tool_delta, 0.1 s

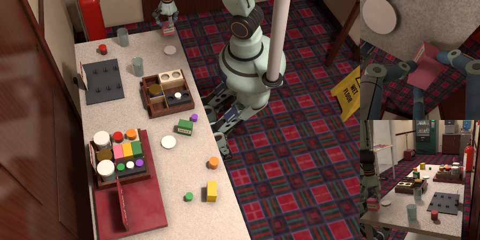R -66 1169 1373, 0 100 0, -30 0 95, 45, tips 0 -14 143, 35 16 146, -35 17 146. Base. Camera 1260, 0 83 55, 100 0 0

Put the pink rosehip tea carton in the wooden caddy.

R500500485500500500485t500502499i486497497m513495497 B500500500
